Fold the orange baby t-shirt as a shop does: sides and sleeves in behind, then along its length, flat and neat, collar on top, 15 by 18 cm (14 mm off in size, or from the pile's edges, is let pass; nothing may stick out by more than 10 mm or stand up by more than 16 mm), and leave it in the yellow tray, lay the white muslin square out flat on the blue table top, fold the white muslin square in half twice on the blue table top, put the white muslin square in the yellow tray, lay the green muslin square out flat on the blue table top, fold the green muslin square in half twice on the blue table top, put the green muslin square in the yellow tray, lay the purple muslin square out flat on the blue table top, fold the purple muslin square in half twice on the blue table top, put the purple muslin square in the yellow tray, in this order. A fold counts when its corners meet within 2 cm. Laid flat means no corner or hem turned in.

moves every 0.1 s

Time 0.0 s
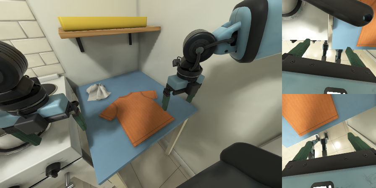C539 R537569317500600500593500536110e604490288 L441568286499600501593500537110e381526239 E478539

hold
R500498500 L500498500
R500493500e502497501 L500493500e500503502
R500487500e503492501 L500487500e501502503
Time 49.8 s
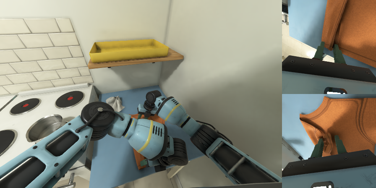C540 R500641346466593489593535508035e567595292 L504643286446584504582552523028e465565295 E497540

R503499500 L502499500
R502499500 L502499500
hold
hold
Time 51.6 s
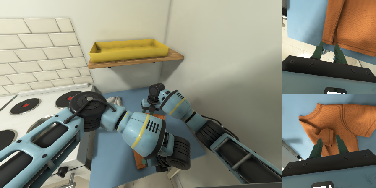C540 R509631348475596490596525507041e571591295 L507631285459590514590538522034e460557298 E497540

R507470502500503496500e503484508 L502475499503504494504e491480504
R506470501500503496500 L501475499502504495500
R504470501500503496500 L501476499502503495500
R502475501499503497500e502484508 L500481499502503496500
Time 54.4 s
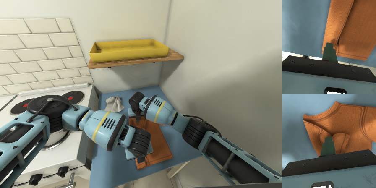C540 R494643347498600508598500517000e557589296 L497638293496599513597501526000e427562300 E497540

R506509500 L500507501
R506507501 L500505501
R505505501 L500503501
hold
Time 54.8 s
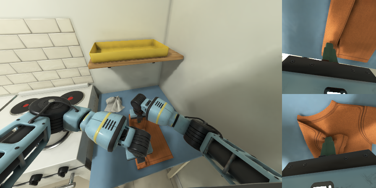C540 R497646347498600508598500517000e558590295 L497640294496599513597501526000e427563299 E497540

R501501500
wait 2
L500500500
R500497500
R500493500501498500500 L500501500
R500490501502497501500e506494503 L500502500499500499500
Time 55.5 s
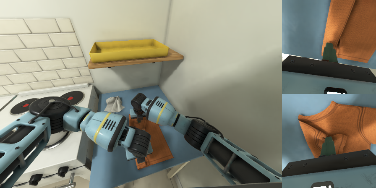C540 R497644347498600509598500519000e559590296 L497640294496599513597501526000e427563299 E497540

R499488502502496501500e506494504 L500503500498500499500
R498489503503495501500e504495503 L500502500498500499500
R497493502503494500500 L500503499498500500500
R492494505505493501500 L500502500
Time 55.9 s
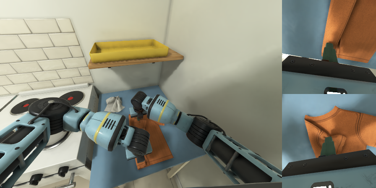C540 R496640349496599514596500527000e561588297 L497641294497599510597501526000e426564299 E497540

R484498507506492502500 L500504500
R478500508507490503500 L500503500
R474500509508490503500 L500503500
R478501507507492503500 L500504500
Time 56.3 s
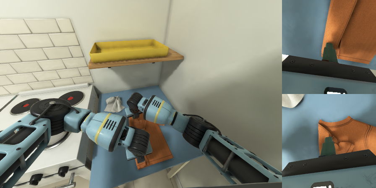C540 R486640352490597523592500540000e557588297 L497643294497599510597501526000e426565299 E497540

R485501505 L500504500
R493504503501498501500 L500505500
R497507501501499500500 L500506500
R499511500 L500506500e501501500
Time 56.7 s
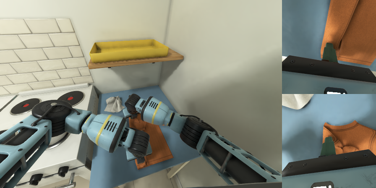C540 R483642353488596525591500542000e554588297 L497645294497599510597501526000e426566299 E497540

R499512500 L500506500e502500501
R500511501 L500506500
R500510500 L500505500
R500507500 L500504500
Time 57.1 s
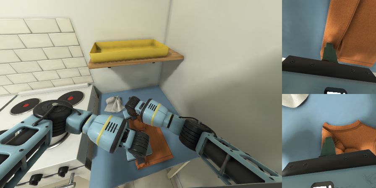C540 R483646353488596525591500542000e553589296 L497646294497599510597501526000e427566299 E497540

hold
hold
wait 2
R498503500 L498503499
R496503499 L496503499
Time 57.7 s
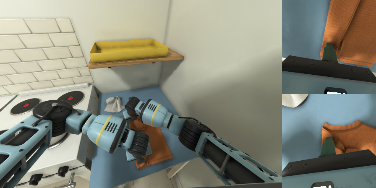C540 R483646353488596525591500542000e552589296 L496647294497599510597500526000e427567299 E497540

R494502498 L494504498
R493503498 L492503498
R492503498 L490503498
R493502498 L490504498
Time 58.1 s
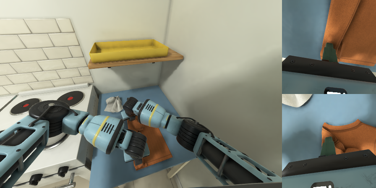C540 R480646353488596525591500542000e550589295 L494647293497599510597500526000e424566298 E497540

R494503498 L492503498
R495503498 L493503499
hold
hold
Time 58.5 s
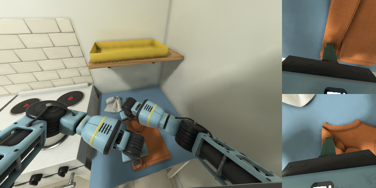C540 R478646352488596525591500542000e548589295 L492647293497599510597500526000e422566298 E497540

hold
R494503498 L492503498
R487503497 L485503496
R481502495 L479503495
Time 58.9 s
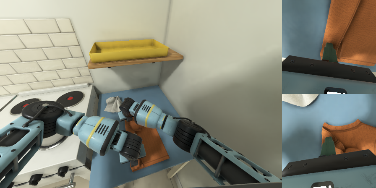C540 R476646351488596525591500542000e546589295 L490646292497599510597500526000e420566298 E497540

R478502494 L476503494e480496495
R476503493 L474503494e479495495
R477503493 L475503494
R481502494 L478503494
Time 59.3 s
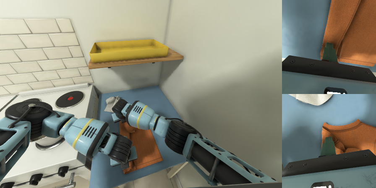C540 R466647349488596525591500542000e537587293 L479647289497599511597500526000e411564296 E497540

R484502496 L482503495
R491503498 L489503497
hold
R500502500
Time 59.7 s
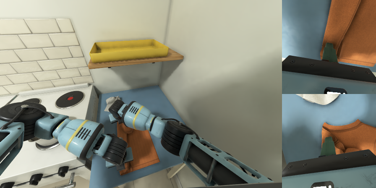C540 R463647348488596525591500542000e533586292 L476647288497599510597500526000e407564294 E497540

hold
L498502500
R500498500 L499499500
R500494500 L499494500
R501489501 L500490500
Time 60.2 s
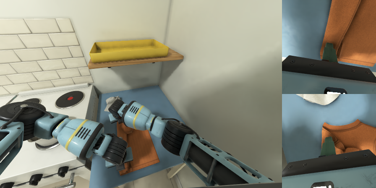C540 R463645347488596525591500542000e534586292 L476645288497599510597500526000e407563294 E497540

R502486501 L501486501
R503486501e506493506 L503485501
R503486501 L504485501
R505485501499501500500 L505486501e504489503
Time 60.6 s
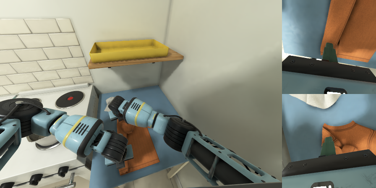C540 R464640348488596525591500542000e536583294 L476640288497599510597501526000e407560295 E497540

R507486501499502500510 L507487501500500500510e506490504
R512486501499504500507 L510487500500500500506e509492505
R517486500498506500504 L513486500501500500508
R522486501497509500500 L518486501
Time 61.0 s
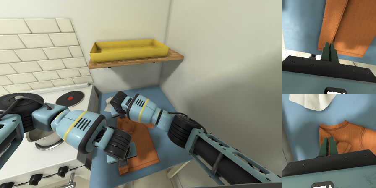C540 R469633348490596524593501537007e541583296 L481633289497599511597500526004e411556297 E497540

R526486500496511500507 L522487500501500500508
R531488500496514500500 L525488500
R535489500495516499506 L527488500501500501506
R537491499494516499500 L529490500502500501500
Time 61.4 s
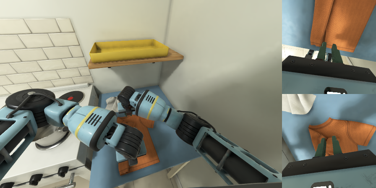C540 R482627348494598520598502518020e551584298 L491628289496599512597501526018e421555300 E497540

R538491499495517500506 L530492499502500500506e532495505
R538493499495518499500 L530493499
R537494499494518499506 L529494499501500500504
R535497499494516499500e523502500 L527497499501500501500
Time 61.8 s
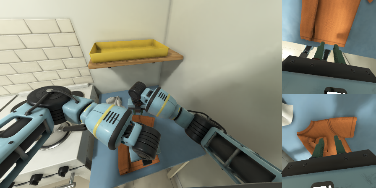C540 R496624348499599515600502495032e561585299 L502625289496599514597500526028e434554302 E497540

R533497499495515500504e522501500 L526497500502500500504
R528498499496513500500 L522498500502500500500
R522498499497510499500 L518499499
R513501499498506499500 L510500499
